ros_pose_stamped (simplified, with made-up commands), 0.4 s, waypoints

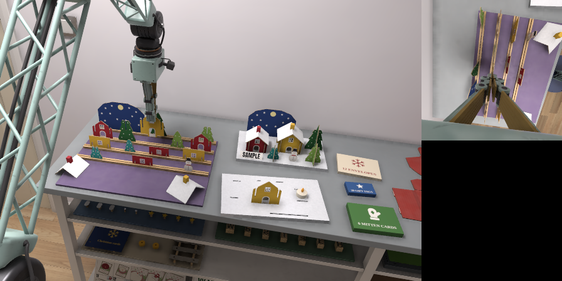R 857 -12 148, 1 0 -100, -100 -3 -1, 1. Camera -255 -398 857, 81 12 -57, 18 -98 5
pose: {position: {x: 0.8571, y: -0.0119, z: 0.1480}, orientation: {x: -0.719, y: 0.695, z: -0.003, w: 0.003}}
gripper: {position: 0.0010}

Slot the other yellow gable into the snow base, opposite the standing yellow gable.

pose: {position: {x: 0.8425, y: -0.0531, z: 0.2134}, orientation: {x: -0.720, y: 0.694, z: 0.000, w: -0.001}}
gripper: {position: 0.0000}
